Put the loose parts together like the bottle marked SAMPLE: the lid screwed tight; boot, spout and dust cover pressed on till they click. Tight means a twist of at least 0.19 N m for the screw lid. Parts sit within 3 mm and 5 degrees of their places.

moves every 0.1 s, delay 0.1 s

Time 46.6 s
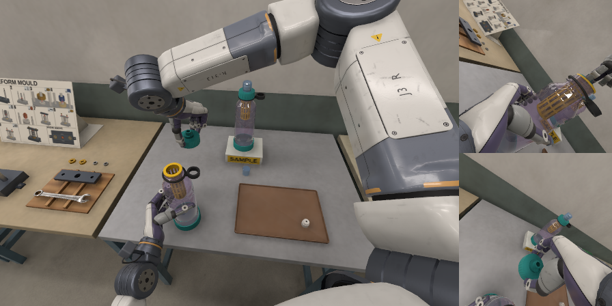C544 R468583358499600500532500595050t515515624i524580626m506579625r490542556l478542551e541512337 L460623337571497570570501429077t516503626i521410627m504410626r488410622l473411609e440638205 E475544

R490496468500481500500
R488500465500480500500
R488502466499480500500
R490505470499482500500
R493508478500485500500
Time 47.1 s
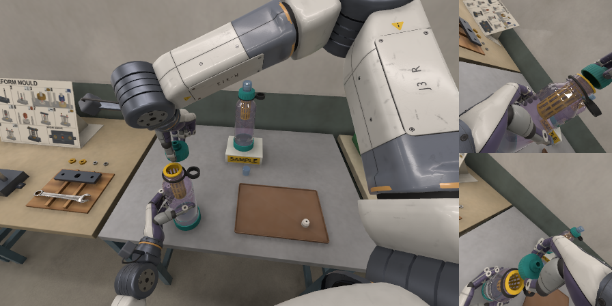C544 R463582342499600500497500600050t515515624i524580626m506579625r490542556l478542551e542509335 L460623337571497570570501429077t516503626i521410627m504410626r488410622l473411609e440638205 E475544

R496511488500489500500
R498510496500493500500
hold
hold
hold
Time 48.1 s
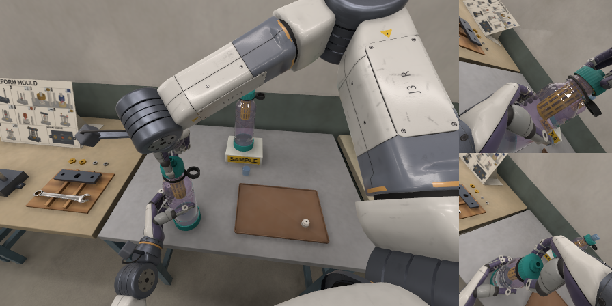C544 R461589337500600500482500598050t515515624i524580626m506579625r490542556l478542551e540512337 L460623337571497570570501429077t516503626i521410627m504410626r488410622l473411609e440638205 E475544

R500507501
R500505500
hold
Lt496475502m501511499r501505499
R500502501
R500502501499503500500
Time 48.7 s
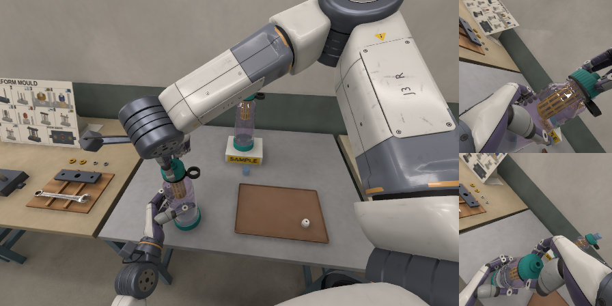C544 R461590337500600500483500598050t515515624i524580626m506579625r490542556l478542551e540513337 L461623337571497570570501429077t516503626i521410627m505410626r488410622l473411609e440638205 E475544

R500502501499516500500
R500503501500531500500e470496494 Lr500506500
R499503500500545499500
R499502500500553499500
R499503501499556499500
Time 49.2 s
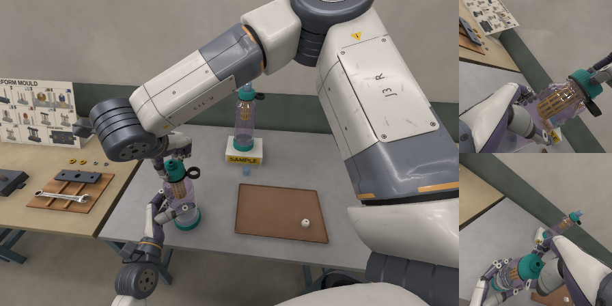C544 R461591337500600500540500592050t515514624i524580626m506579625r490542556l478542551e526513335 L461624337571497570570501429077t516503626i521410627m505410626r488410622l473411609e440638205 E475544

R500503501499557499500e466510493
R500502500500557499500
R499502500500556499500
R499502501499557500500t504532492m499483495r499501500
R500502501499556500500
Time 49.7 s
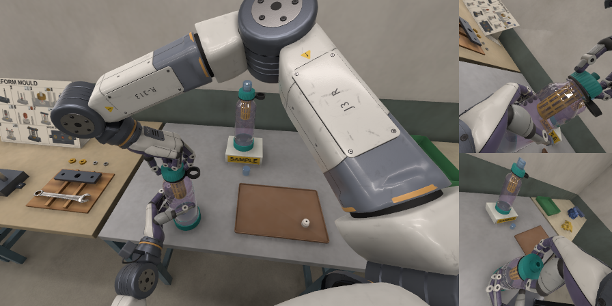C544 R461591337500600500599500515050t514515624i524580626m506579625r490542556l478542551e513519333 L461623337571497570570501429077t516503626i521410627m505411626r488410622l473411609e440638205 E475544

R500502501500556500500
R500502501500557500500e505510507
R499502501500557500500
R500502501499557500500
R500502502499557500500
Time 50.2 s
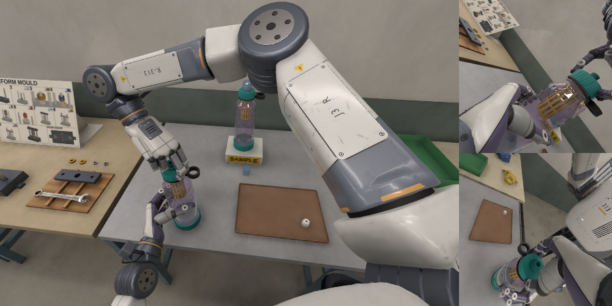C544 R461591337500600500566500425050t516514624i524580626m505579625r489543556l478542551e517524337 L461623337571497570570501429077t516503626i521410627m505411626r488410622l473411609e440638205 E475544

R500502502500557500500e536497511
R500502501500557500500
R500502501500556501500
R500502502500557501500e549485501
R501502502500556501500t501525495i499488498m501487497
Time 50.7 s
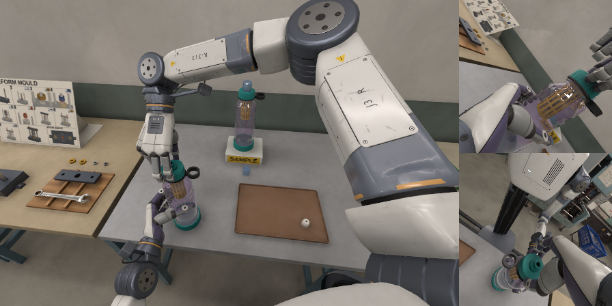C544 R461591337501600500471500404050t516515624i524580626m505579625r489543556l478542551e538520340 L460623337571497570570501429077t516503626i521410627m505410626r488410622l473411609e440638205 E475544

R501502501500550500500t500508499i500496499m500496499
R500502501499541500500t500499500i500501500m500501500e533487494
R500502502499525501500t500497500i499503500m499503500
R500501502500507501500t501495500i499505500m500504500
R499501501501486500500t501490500i500509500m500509500r500499502l500499504
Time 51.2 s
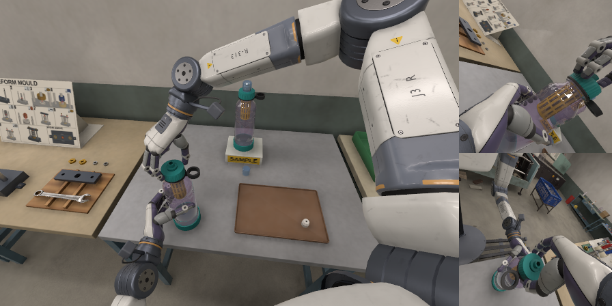C544 R461592337500600499424500435057t515511624i524584625m505583625r489543556l478542551e551514338 L460623337571497570570501429077t516503626i521410627m505410626r488410622l473411609e440638205 E475544

R499500500500469500500t500493500m501508500r500498506l500499503
R499501500500456500500t499497500i500502500m501503500r500499504l501498506
R499500501500448500500i500498500l501499503
R498500500500444500500t500501500m500498500r500500502l500500503
R498500500499444500500t500501500l500500502
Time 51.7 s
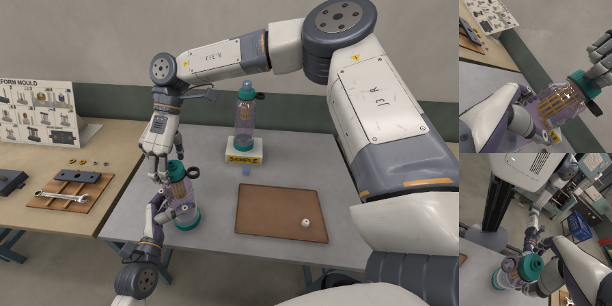C544 R461591337500600500491500400069t515505624i524588625m506588625r490541562l478540557e534524341 L460623337571497570570501429077t516503626i521410627m505410626r488410622l473411609e440638205 E475544

R499501500500444499500r500500502
R500501500500444499500r500500502l501500501e458503489
R499500499500445499500r500500502l501500501e463494485
R499500499501444500500
R500500499501444500500r500499501
